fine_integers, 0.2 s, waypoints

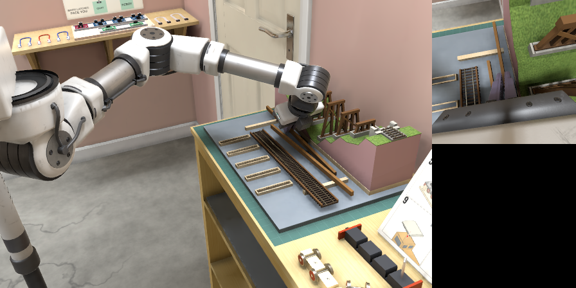R 824 204 32, 9 60 -79, 99 0 11, 5. Camera 343 -673 589, 26 82 -52, 94 -34 -7
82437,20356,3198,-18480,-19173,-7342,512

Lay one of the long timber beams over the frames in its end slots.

82339,20336,3949,-18493,-19172,-7341,0
